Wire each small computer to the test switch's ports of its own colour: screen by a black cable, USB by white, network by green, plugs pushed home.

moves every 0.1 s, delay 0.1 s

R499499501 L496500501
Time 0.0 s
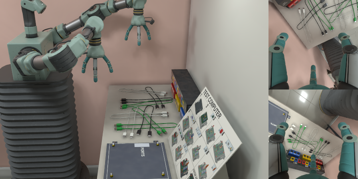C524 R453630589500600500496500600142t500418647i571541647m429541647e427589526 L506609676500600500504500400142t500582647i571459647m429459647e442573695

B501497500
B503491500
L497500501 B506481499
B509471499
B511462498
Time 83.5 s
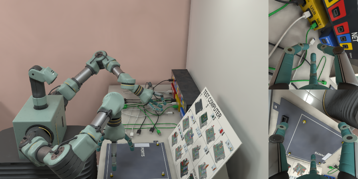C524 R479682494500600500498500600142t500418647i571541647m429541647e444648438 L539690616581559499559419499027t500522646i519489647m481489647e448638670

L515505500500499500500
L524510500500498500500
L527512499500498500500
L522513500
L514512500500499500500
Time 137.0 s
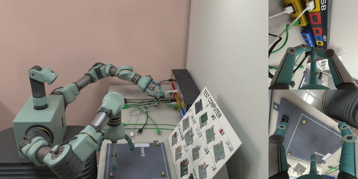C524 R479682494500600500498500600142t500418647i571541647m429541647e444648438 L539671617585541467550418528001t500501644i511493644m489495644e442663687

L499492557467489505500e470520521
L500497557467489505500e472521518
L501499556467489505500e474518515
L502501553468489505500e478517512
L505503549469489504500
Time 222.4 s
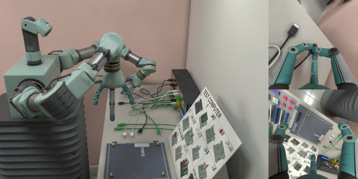C524 R480627494500600500498500600142t500418647i571541647m429541647e444593438 L484689665435575514427434518006t500505640i514498644m485498644e459619674

L504492523493535487500
L507492524493536489500i470507480
L510493523493536491500
L512494523494536494500t500494496
L515494522495537495500m530507480
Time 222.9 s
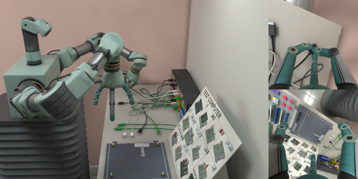C524 R480627494500600500498500600142t500418647i571541647m429541647e444593438 L488687677467588534440453565006t500505640i514498644m485497644e447613684

L517495521497537497500
L520495520498538499500
L523496518500538500500t500494497
L525497517501538500500
L526498515503538500500
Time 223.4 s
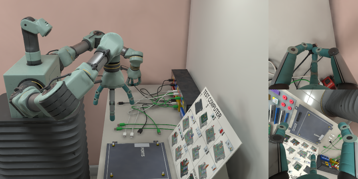C524 R480627494500600500498500600142t500418647i571541647m429541647e444593438 L498685686492590542484457589006t500505641i514498644m485497644e441611688

L526498513504538499500
L527499511506537498500
L528500509507537497500m531507480
L529501507508537496500i469507479e497504503
L531501506509537495500
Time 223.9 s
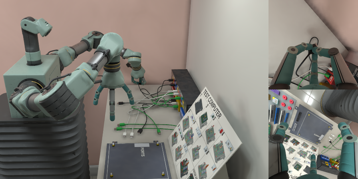C524 R480627494500600500498500600142t500418647i571541647m429541647e444593438 L511686691519587546533451580006t500505641i514498644m485497644e438612690

L532502504509537494500t500495497m531507479
L533503503509536492500
L535504503508536491500
L537504502507536490500
L536505501506536489500
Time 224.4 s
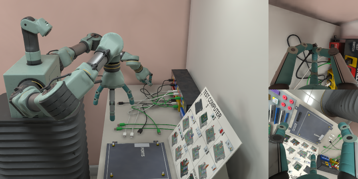C524 R480627494500600500498500600142t500418647i571541647m429541647e444593438 L525687693547579539561438550006t500505641i514498644m485497644e435616693

L535506500505535488500e496516503
L531506500503532488500e500515501
L528506500502529488500t500496497e505514498
L524505500501522490500m531506479e508514496
L521506500501515492500
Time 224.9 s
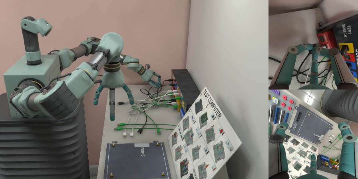C524 R480627494500600500498500600142t500418647i571541647m429541647e444592438 L543690692575566511565425509006t500505641i514498644m485497644e434622694

L520508500501507494500t500496498
L520511499501503495500i469506479m531506480
L516510499500501496500
L512507499500500497500
L505503500
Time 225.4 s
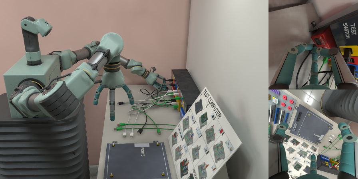C524 R480627494500600500498500600142t500418647i571541647m429541647e444593438 L552695692580559503559420502006t500505641i514498644m485497644e440628691

hold
L499498499500500499500
hold
hold
L500499499m531506479
L501499498
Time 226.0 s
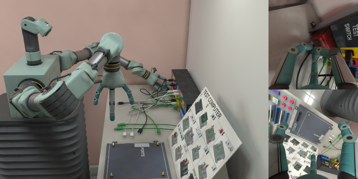C524 R480627494500600500498500600142t500418647i571541647m429541647e444593438 L553695692581558504558419502006t500505641i514498644m485497644e441630690

L502499498t500497498i468506479
L503498498
L503498499
L503498499
L503498498
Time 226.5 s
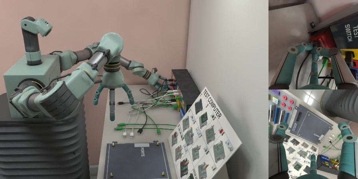C524 R480627494500600500498500600142t500418647i571541647m429541647e444593438 L554695692581558504558419502007t500505641i514498644m485497644e443629689

L503498498t500497499i469505479m531505480
hold
L502498499i469505480
hold
hold
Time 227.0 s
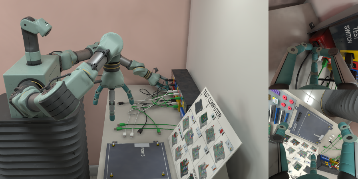C524 R479627494500600500498500600142t500418647i571541647m429541647e444593438 L555695692581558504558419502006t500505641i514497644m485497644e444629687

hold
L503498498
L505498498t500498499e507505495
L507498498
L508499498t500489494i472512481m528512482
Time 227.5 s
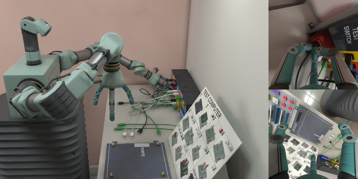C524 R479627494500600500498500600142t500418647i571541647m429541647e444593438 L556695692581559504559419502006t500504641i513497644m485496644e445629687

L510499498
L510499498t500490494e509506492
L508499498
hold
hold
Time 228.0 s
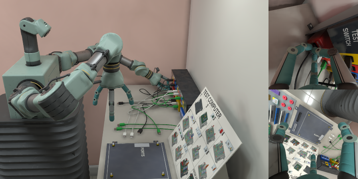C524 R479627494500600500498500600142t500418647i571541647m429541647e445593438 L557695692581559504559419502005t500503640i513496644m485496644e447630685

hold
hold
L501500498t500496497i485507492m516506492
L496500499t500501500i499500500m501500500
L496500499i501499500m499499500
L496499499t500502500i501499500m498499500
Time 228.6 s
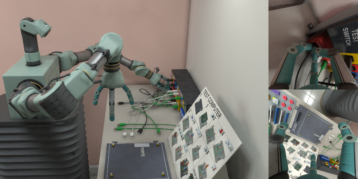C524 R480627494500600500498500600142t500418647i571541647m429541647e444593439 L557695692581559504558419502007t500504640i514496645m484496645e446630686

L495495498t500502500i501499500m498499500
L492491498t500501500i499500500m500499500
L486485498t500509503i504496501m496495501
L478482498t500513504i505493500m497495501
L465483499499500503500t500513505i504494501m498496502
